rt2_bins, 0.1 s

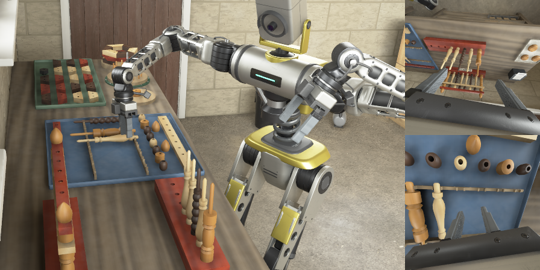R 288 -454 86, 5 16 -99, 23 96 17, 39. L 367 274 395, 41 -34 -85, 64 77 0, 110. Base. Camera 1392 913 918, -67 -61 -43, -69 72 6

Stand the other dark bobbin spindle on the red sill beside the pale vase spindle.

0 117 108 129 129 141 123 165 128 128 128 128 128 128 0 128 128 128
